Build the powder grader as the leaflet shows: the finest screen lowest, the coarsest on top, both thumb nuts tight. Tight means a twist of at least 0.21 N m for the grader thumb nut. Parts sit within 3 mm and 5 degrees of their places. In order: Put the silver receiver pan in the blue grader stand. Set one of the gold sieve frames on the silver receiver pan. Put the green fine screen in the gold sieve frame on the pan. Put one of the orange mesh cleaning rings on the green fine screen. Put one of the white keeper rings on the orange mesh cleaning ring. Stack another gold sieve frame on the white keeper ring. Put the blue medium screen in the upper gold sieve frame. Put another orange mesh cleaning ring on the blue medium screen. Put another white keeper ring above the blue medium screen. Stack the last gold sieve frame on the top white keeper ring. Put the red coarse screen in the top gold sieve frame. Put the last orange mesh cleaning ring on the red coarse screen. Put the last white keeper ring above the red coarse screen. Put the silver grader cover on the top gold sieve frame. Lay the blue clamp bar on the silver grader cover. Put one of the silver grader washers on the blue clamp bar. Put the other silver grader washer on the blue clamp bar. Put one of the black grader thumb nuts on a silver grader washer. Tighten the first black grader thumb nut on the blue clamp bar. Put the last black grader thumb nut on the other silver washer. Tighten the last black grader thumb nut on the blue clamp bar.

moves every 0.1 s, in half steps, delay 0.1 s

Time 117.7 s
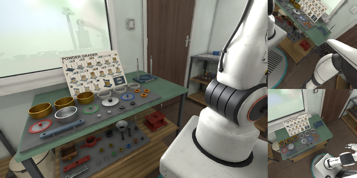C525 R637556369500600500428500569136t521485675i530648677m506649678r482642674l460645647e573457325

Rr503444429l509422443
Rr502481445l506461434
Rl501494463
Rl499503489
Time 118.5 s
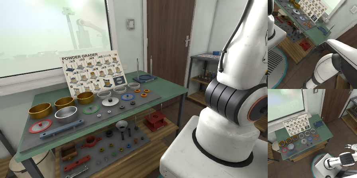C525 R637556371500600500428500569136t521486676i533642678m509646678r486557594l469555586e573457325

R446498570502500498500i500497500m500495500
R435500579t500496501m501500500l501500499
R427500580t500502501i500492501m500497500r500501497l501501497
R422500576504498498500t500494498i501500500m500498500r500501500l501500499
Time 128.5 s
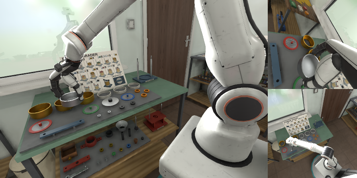C525 R418567385504599515405500530093t522510677i534625678m509625678r486560580l469560572e536463335

R581480567500508498500
R581480567500508498500
R583480569500508498500
R581480569500508498500
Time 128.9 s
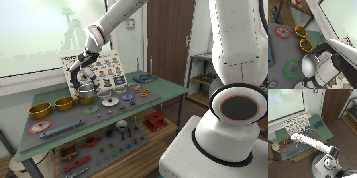C525 R436563399505599514407500536093t522510677i534625678m509625678r486560580l469560572e546460335

R581480567500508498500
R579478567500510498500
R581480567500510498500
R581480569502508498500
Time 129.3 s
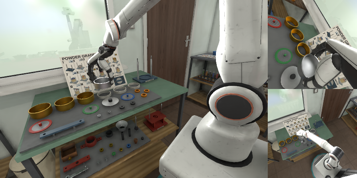C525 R453560414506599513409500541093t522510677i534625678m509625678r486560580l469560572e554458334

R581480567502508498500
R581480567500508498500
R579482567500508498500
R581482569500508496500
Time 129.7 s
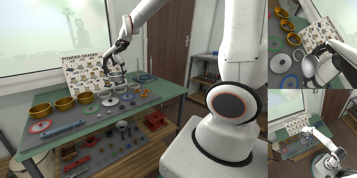C525 R470556428506599513412500547093t522510677i534625678m509625678r486560580l469560572e558457334

R581480567500510496500
R581480567500510498500
R581480567500508498500
R579482567500508498500
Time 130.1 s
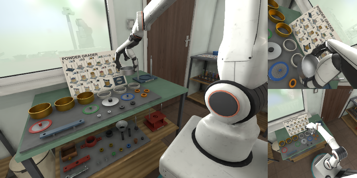C525 R488552443508599512415500552093t522510677i534625678m509625678r486560580l469560572e560458336

R579480567502508498500
R581482567502508498500
R579482565500510498500
R579482567500510498500
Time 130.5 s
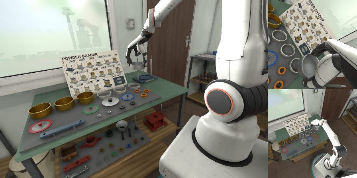C525 R505548458508599512418500557093t522510677i534625678m509625678r486560580l469560572e560459341

R577486569502508498500
R572500574502508498500
R562514577500508498500
R542530574500506498500
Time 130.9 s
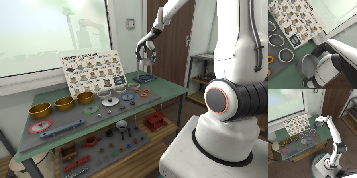C525 R522546473509599511422501562093t521510677i534625678m509625678r486560580l469560572e562461351

R524544568502506498500
R507556559
R492562550504502500500
R480568545
